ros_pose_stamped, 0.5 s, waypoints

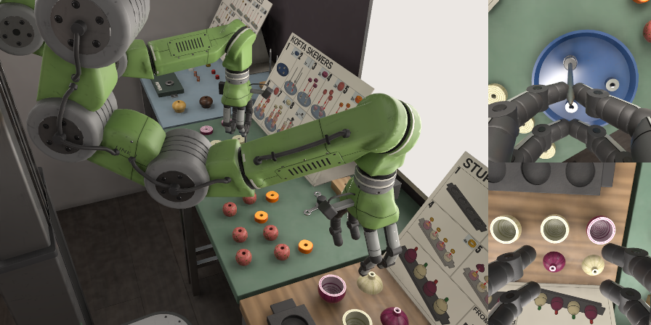R 414 -380 203, 0 0 -100, 0 100 0, 56, tips 18 -36 147, 18 36 147, -18 36 147, -18 -36 147. L 428 165 132, 0 0 -100, -68 -74 0, 0, tips 18 8 146, 18 -8 146, -18 -5 145, -18 5 145. Base. Camera 11 -794 795, 33 73 -59, 91 -42 -1
right_pose: {position: {x: 0.4141, y: -0.3795, z: 0.2033}, orientation: {x: 0.000, y: 1.000, z: -0.001, w: 0.002}}
right_gripper: {position: 0.0559}
right_thumb: {thumb_x: 0.0184, thumb_y: -0.0361, thumb_z: 0.1469}
right_index: {index_x: 0.0184, index_y: 0.0357, index_z: 0.1468}
right_middle: {middle_x: -0.0184, middle_y: 0.0357, middle_z: 0.1468}
right_ring: {ring_x: -0.0184, ring_y: -0.0358, ring_z: 0.1468}
left_pose: {position: {x: 0.4284, y: 0.1650, z: 0.1317}, orientation: {x: -0.932, y: 0.363, z: -0.002, w: 0.001}}
left_gripper: {position: 0.0000}
left_thumb: {thumb_x: 0.0181, thumb_y: 0.0080, thumb_z: 0.1455}
left_index: {index_x: 0.0184, index_y: -0.0076, index_z: 0.1462}
left_middle: {middle_x: -0.0184, middle_y: -0.0053, middle_z: 0.1452}
left_ring: {ring_x: -0.0184, ring_y: 0.0052, ring_z: 0.1452}
base: {forward: 0.0000, left: 0.0000, turn_left: 0.000}

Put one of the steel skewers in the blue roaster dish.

right_pose: {position: {x: 0.4145, y: -0.3797, z: 0.2030}, orientation: {x: 0.000, y: 1.000, z: -0.001, w: 0.002}}
right_gripper: {position: 0.0561}
right_thumb: {thumb_x: 0.0184, thumb_y: -0.0360, thumb_z: 0.1469}
right_index: {index_x: 0.0184, index_y: 0.0361, index_z: 0.1470}
right_middle: {middle_x: -0.0184, middle_y: 0.0361, middle_z: 0.1470}
right_ring: {ring_x: -0.0184, ring_y: -0.0357, ring_z: 0.1470}
left_pose: {position: {x: 0.4237, y: 0.1520, z: 0.1295}, orientation: {x: -0.999, y: 0.040, z: 0.002, w: 0.001}}
left_gripper: {position: 0.0074}
left_thumb: {thumb_x: 0.0179, thumb_y: 0.0126, thumb_z: 0.1457}
left_index: {index_x: 0.0184, index_y: -0.0120, index_z: 0.1468}
left_middle: {middle_x: -0.0184, middle_y: -0.0103, middle_z: 0.1457}
left_ring: {ring_x: -0.0184, ring_y: 0.0102, ring_z: 0.1457}
base: {forward: 0.0001, left: -0.0001, turn_left: 0.000}
